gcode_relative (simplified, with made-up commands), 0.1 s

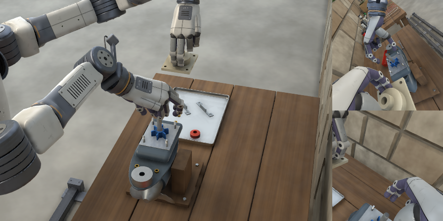R 543 102 279, 8 31 -95, 99 10 12, 64, tips 14 7 124, 24 86 125, 6 86 125, -10 40 66, -21 39 60. L 560 289 323, 0 0 -100, -4 100 0, 51, tips 15 -13 124, 24 -78 125, 6 -79 125, -10 -43 56, -22 -42 51. Base. Camera 767 -799 1012, -18 76 -62, 98 20 -3

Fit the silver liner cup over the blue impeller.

T1 G91 G1 X-1.6 Y-14.4 Z5.7 A-1.8 B0.7 C-1.3 S64.4
T2 G91 G1 X0.0 Y0.0 Z0.0 A0.0 B0.0 C0.0 S35.5
